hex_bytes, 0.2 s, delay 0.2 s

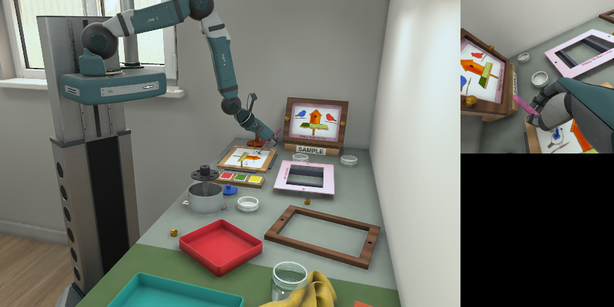R 166 436 1405, 39 56 73, 62 42 -66, 10, tips 15 34 125, 24 58 125, 6 59 125. Base. Camera 507, 0 34 94, 100 0 0

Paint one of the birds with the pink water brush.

82782B8147F5807807FFF7F480F7FE800800800800800800800800800
